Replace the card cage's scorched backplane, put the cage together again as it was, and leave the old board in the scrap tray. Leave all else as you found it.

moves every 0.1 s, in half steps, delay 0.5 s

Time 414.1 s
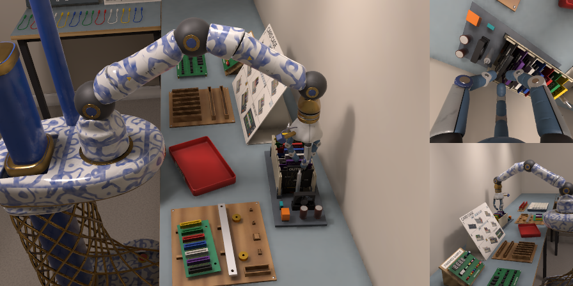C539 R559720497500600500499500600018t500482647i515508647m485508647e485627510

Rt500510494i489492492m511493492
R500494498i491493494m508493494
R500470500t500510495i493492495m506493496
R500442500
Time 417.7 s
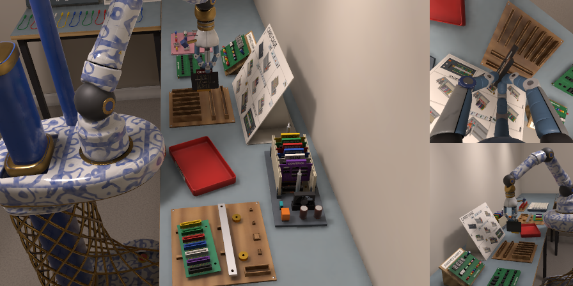C539 R486704615499600494493506600004t500486646i506506645m493506645e443609558

R456536570500498502500
R469536549
R484532525
R495526510
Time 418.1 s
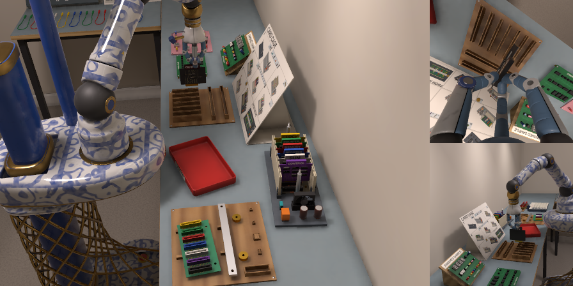C539 R474710634499600493493507599004t500486646i506506645m493506645e441619571

R500516500
hold
hold
R500498500
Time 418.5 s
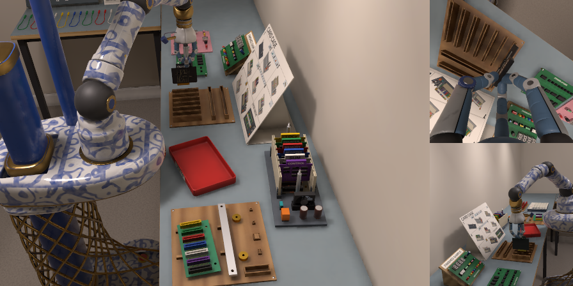C539 R467718646499600492492507599004t500486646i506506645m494506645e439630579

hold
R500504502
R500508504498498500500
R502510504
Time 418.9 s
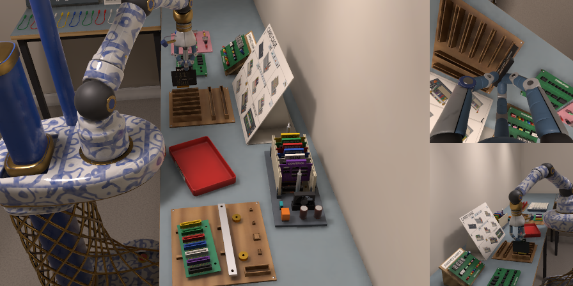C539 R467720646499600493492507599004t500486646i506506645m494506645e439630579

R502510502
R502510500
R500510500
R500512500
R500512500
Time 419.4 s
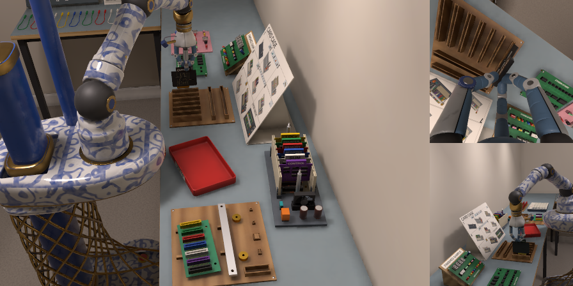C539 R467722646499600492491508599004t500486646i506506645m494506645e439632580

R500510498
R500510498502500502500
R500510498
R500512498502500500500
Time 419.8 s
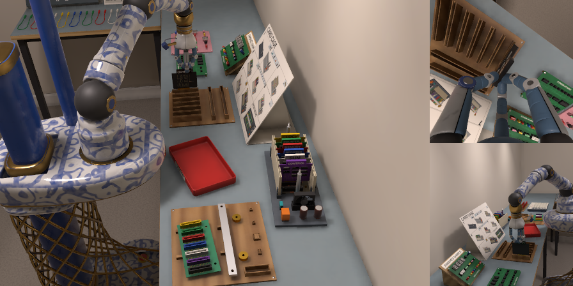C539 R467724647499600492491508599004t500486646i506506645m494506645e440633581

R500510498
R500506498
hold
hold
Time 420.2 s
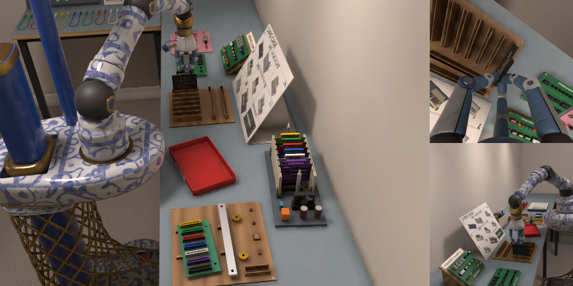C539 R467726646498600493491507599004t500486646i506506645m494506645e440634581

hold
Rt500506497i496496497m504497497
R500496500t500501500i499500500m501500500
Rt500499500i501500500m499500500
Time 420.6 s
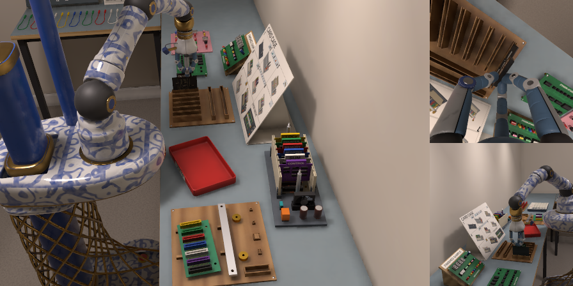C539 R467728646498600493491506599004t500486646i506506645m494506645e440634581

Rt500499500i501500500m499500500
Rt500498499i502501499m498501499
Rt500498500i503501500m497501500
Rt500498500
Rt500499500i504502501m497501501
Ri504501501m496501501
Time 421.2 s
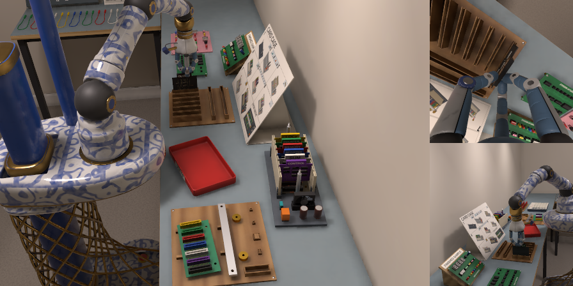C539 R467728646498600493491506599008t500484647i507507646m493507645e440634581

R500486500i504501501m496501501
R500470498i503501501m496501501
R512466481
R526472460502502500500i502500500e502460474
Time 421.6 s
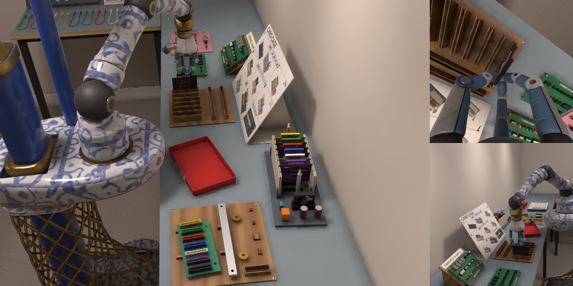C539 R467728646498600493491506599013t500482647i510508645m490507645e440634581

R542478436
R552480418
R561484407500502500500
R563486403
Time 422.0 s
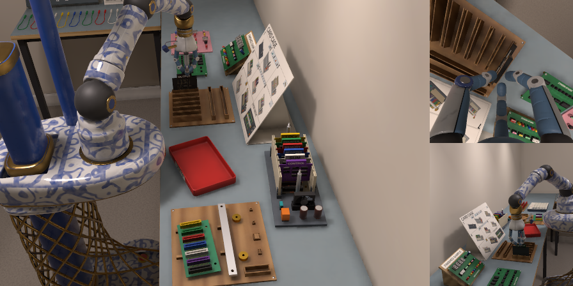C539 R467724646498600493491506599018t500482647i514509647m486509646e440631579

R563488403500502500500
R563490403
R563490403500500498500
R563490401
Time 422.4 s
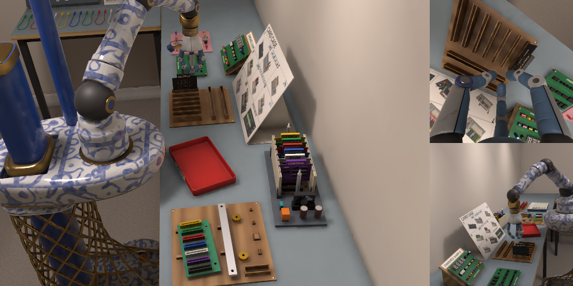C539 R476719632498600495492505600020t500482647i516509646m485509646e444620570

R563490401500502500500
R563492403
R561492405500502500500e518484459
R561494403e520488462
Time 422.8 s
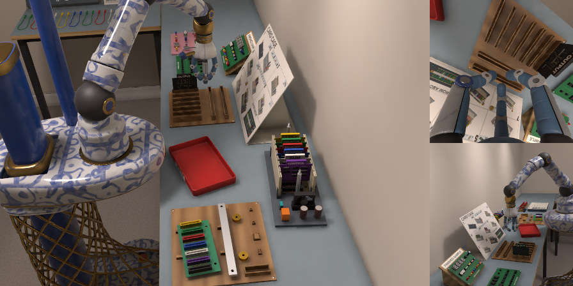C539 R489717612498600496493504600020t500482647i516509646m485509646e448612558

R563494403500502500500e522492462
R563494403500502500500
R563494403
R563494403500502498500
